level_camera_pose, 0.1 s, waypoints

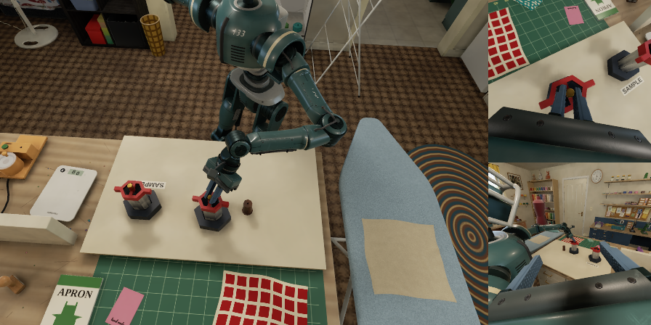R -343 464 1056, 42 12 -90, -87 -24 -43, 110. L -91 794 386, -40 83 -39, -70 0 72, 15. Base. Camera 980, 1 84 55, 100 -2 0
R414616514542512410413476457110 L477699347460583461430500572015 B500500500

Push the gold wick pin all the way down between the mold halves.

L477699347460583461430500572008 B499500500
